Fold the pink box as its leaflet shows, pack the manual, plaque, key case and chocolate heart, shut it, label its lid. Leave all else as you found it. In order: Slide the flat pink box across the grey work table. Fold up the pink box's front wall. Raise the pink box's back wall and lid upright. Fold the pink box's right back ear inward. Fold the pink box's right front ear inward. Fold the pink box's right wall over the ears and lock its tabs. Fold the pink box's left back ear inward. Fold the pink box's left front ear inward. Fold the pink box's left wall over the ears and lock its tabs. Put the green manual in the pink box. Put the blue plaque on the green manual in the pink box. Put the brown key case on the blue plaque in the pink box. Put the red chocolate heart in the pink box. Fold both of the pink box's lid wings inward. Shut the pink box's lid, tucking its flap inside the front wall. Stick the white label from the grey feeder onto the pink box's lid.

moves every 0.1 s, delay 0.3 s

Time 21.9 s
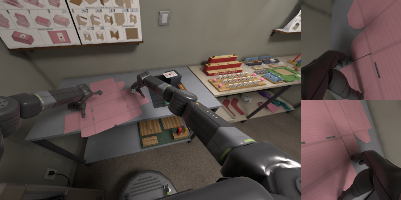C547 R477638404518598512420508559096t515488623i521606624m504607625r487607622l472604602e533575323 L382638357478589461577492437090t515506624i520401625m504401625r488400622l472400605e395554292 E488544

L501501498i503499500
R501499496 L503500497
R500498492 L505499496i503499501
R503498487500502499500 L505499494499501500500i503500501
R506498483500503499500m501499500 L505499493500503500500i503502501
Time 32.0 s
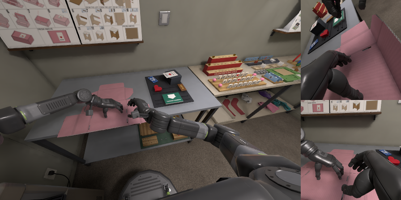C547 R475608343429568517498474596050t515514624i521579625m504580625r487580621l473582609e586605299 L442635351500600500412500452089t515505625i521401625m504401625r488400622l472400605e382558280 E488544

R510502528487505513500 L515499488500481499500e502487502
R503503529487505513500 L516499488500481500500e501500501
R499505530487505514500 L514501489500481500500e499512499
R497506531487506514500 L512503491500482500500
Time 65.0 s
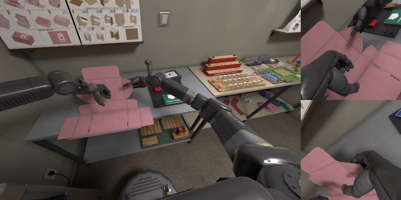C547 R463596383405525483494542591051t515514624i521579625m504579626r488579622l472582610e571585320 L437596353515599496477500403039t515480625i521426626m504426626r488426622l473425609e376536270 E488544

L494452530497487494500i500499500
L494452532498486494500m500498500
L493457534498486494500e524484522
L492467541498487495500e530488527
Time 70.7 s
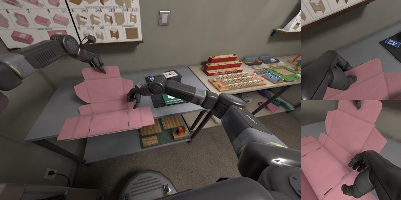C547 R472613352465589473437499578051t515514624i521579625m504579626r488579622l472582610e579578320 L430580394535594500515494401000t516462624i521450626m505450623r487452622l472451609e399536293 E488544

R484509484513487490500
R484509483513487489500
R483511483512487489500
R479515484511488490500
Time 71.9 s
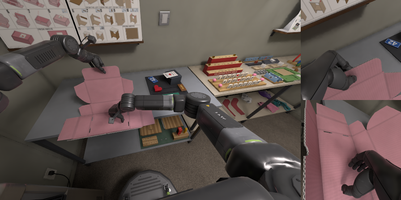C547 R450635341500600500412500548050t515514624i521579625m504579626r488579622l472582610e551580324 L431580394535593500515494401000t516462624i521450626m505450623r487452622l472451609e399536293 E488544

hold
hold
Lt505463480i498523488m500504498r502507496l500501499
Rt500501500m500502500
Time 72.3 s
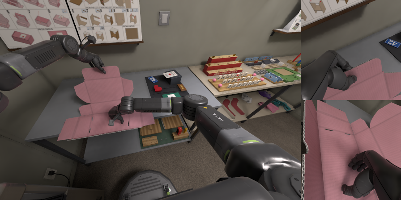C547 R449638342500600501412500548050t515514624i521579625m504578625r488579622l472582610e548581323 L430580394535594500515494401000t516462624i521450626m505450623r487452622l472451609e399536293 E488544

Ri500501500
hold
Ri500502501m499502501 L502498500
Rt500501501
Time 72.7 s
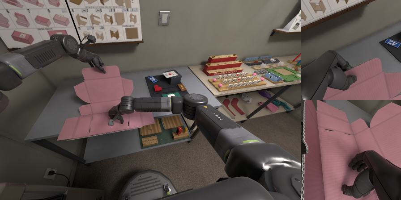C547 R449638342500600500412500548050t515514624i521578625m504579625r488579622l472582610e549581323 L430580394535594500515494401000t516462624i521450626m505450623r488452622l472451609e399536293 E488544

hold
L501498500
Rt500501500
Rt500501500 Lr501506497l502501500
Rm500501500 L502495494
Ri501503500 L504490482501499501500
L506487471502499501500
Rm501501500 L507487466502499501500
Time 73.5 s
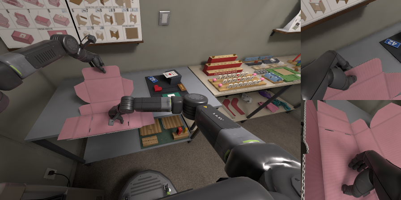C547 R449638342500600500412500548050t515514625i521578626m503580625r488579622l472582610e548581323 L431580394535593500515494401000t516462624i521450626m505450623r488452622l472451609e398536293 E488544

L507488466502499501500e478483474
Ri500502500 L507490467
L507492466501499500500
Rt500501499 L507493466501498500500
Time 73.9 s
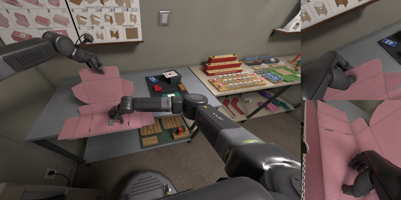C547 R449638342500600500412500548051t515514625i521580626m504580625r488579622l472582610e549581324 L433575382534594503516497401000t516462624i521450625m505450623r487452622l472450609e389530284 E488544

L508495465501498500500
L508496465501499501500r502508496l501502499e486492477
Ri501502500 L506499472501499500500e490493482
Rm499500500 L504502486500499500500e496496492
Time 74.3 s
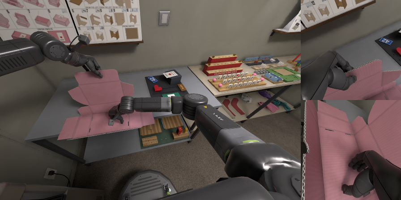C547 R449638342500600500412500548051t515514624i521580625m504580625r488579622l472582610e548581323 L435573371534594505517499401000t515462624i521450625m505450623r487451622l472450609e383527276 E488544

L502503497e499501499
Rt500501501
Ri500501500m500499501
hold
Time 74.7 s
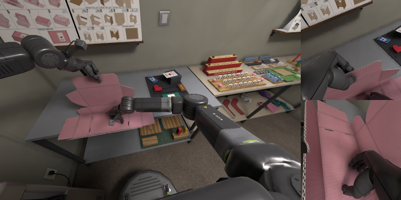C547 R449638342499600501412499548051t515514624i521580625m504580625r488579622l472582610e549582324 L436573362534594507518501402000t515462624i521451625m505450623r488451622l472451609e379525270 E488544

hold
Ri500499500 L501504500
hold
hold
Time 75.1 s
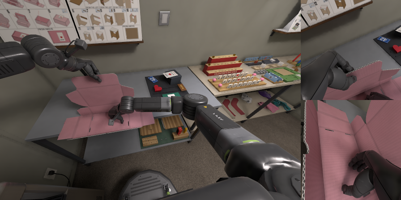C547 R449638342500600500412500548051t515514625i521580625m504580625r488579622l472582610e548581324 L437572362534594507518501402000t515462624i521451625m505450623r488451622l472451609e379525270 E488544

R503500499t501502500
R505493499
R514484498500500501500m501499500
R525476498502500503500t500499500
R541478503503500506500
R551484509504499508500
R557489514504499509500m499500500e566496489
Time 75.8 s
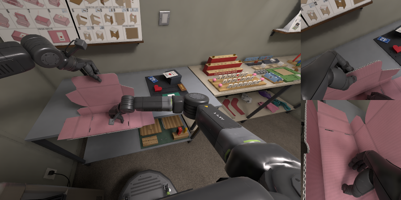C547 R452634341500600501412499548049t515516625i521580625m504579626r488579622l472582610e554580324 L437572362534594507518501402000t515462624i521451625m505450623r488451622l472451609e379525269 E488544

R556490515504499509500e564493485
R553489521504499509500e558489483
R550489527505499509500e551487483 Lm499503499
R543488535505499509500
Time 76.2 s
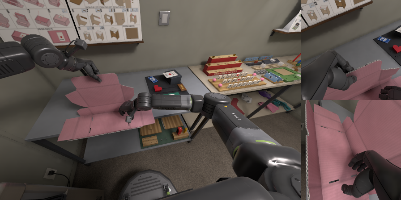C547 R471629345489599507413487547050t515515625i521580625m504579626r488579622l472582610e579578320 L436573362534594507518501402000t516462624i521450625m505450623r488452622l473452609e379525269 E488544

R536488540504499509500 L501504499
R521485546503500508500 Lm500502500
R505486546503500506500
R488496534
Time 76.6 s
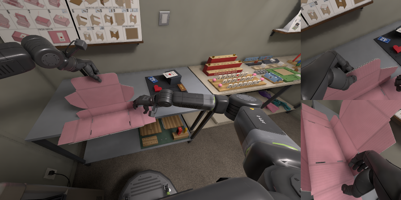C547 R489624357477596513414473544050t515515625i521580625m504579626r488579622l472582610e595572315 L436573362534594507518501402000t516462624i521450625m504450623r488452622l473452609e379525270 E488544

R479510520
R478522503
R483525491
R491518477
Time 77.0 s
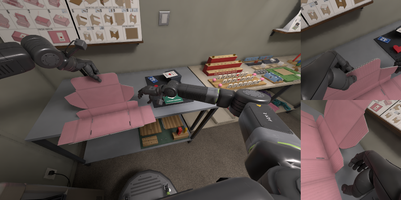C547 R489621373470594516416466543050t515515625i521580625m504579626r488579622l472582610e590571318 L436573362534594507518501402000t516462624i521450625m504450624r488452622l473452609e379525269 E488544

R494507467
R493500462501502502500
R489501461502504503500
R482502465503508505500
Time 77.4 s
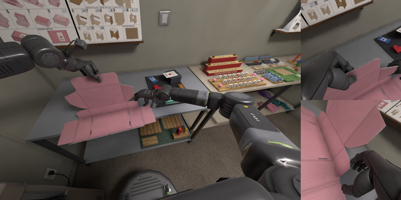C547 R483629368470594516416466543050t515515625i521580625m504579626r488579622l472582610e588577317 L436573362534594507518501402000t516462624i521450625m504450624r488452622l473452609e379525269 E488544

R475502470503511506500
R470501478504515506500
R469501485504518505500i500499501
R469501491504519504500e457543478
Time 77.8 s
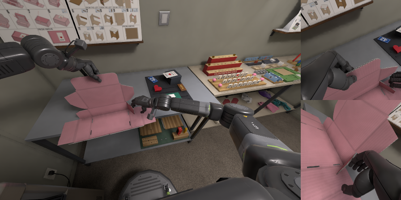C547 R478630355467592521422461548050t515515625i521580625m504579626r488579622l472582610e587593309 L436573362534594507518501402000t516462624i521450625m504450624r488452622l473452609e379525269 E488544

R471501496504520503500e454535480
R472501500504520502500
R473501503503520502500 Lt505463481m501503498r501506496
R475501507504520502500i500502500
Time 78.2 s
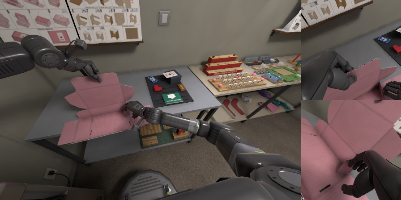C547 R467630350467589531435454561049t515515625i521578626m504579626r488579622l472582610e576607302 L436573362534594507518501402000t516462624i521450625m504450624r488452622l473452609e379525270 E488544

R479499508504519502500i500501499
R490489502503512501500m501502500
R502477494 Lm500504498r500505497
R511470488501501500500
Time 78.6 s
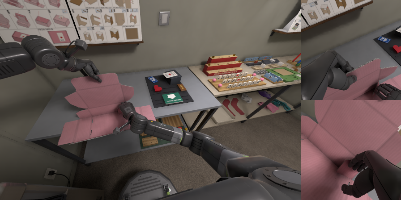C547 R456631353475586545459449575049t515515625i521579626m503578625r488579622l472582610e553618294 L436573362534594507518501402000t516462624i521450625m504450623r488452621l473452609e379525270 E488544

R515468486e508497505
R521470485e513497505
R524473486
R518483490m500499500
